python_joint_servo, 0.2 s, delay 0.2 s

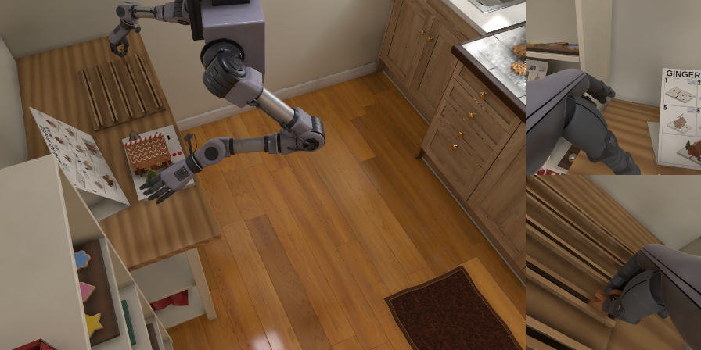R joints 22 41 51 66 -56 -52, 502 -595 74, 0 0 -100, 96 28 0, 2, tips 15 38 124, 21 55 126, 5 55 125, -11 41 59, -27 38 54. L joints -52 8 138 -35 -28 90, 297 301 244, 63 -29 -72, -63 -74 -25, 96, tips 15 12 123, 26 -105 124, 5 -106 125, -16 -106 122, -40 -102 103. Torso joints 713. Base. Camera 54 1171 1425, -7 -58 -81, -99 13 -1
right.servo_j([0.385, 0.716, 0.899, 1.157, -0.975, -0.900])
right.gripper.move(0.002)
right.move_thumb(0.015, 0.038, 0.124)
right.move_index(0.021, 0.055, 0.126)
right.move_middle(0.005, 0.055, 0.125)
right.move_ring(-0.011, 0.041, 0.059)
right.move_little(-0.027, 0.038, 0.054)
left.servo_j([-0.907, 0.139, 2.408, -0.614, -0.488, 1.578])
left.gripper.move(0.096)
left.move_thumb(0.015, 0.012, 0.123)
left.move_index(0.026, -0.105, 0.124)
left.move_middle(0.005, -0.106, 0.125)
left.move_ring(-0.016, -0.106, 0.122)
left.move_little(-0.040, -0.102, 0.103)
torso.move(0.713)
base.move(0.000, 0.000, 0.000)

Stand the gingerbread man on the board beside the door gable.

right.servo_j([0.216, 0.801, 1.224, 1.132, -0.992, -0.620])
right.gripper.move(0.000)
right.move_thumb(0.017, 0.054, 0.118)
right.move_index(0.020, 0.046, 0.122)
right.move_middle(0.005, 0.047, 0.121)
right.move_ring(-0.012, 0.042, 0.056)
right.move_little(-0.027, 0.040, 0.051)
left.servo_j([-0.908, 0.140, 2.407, -0.616, -0.488, 1.581])
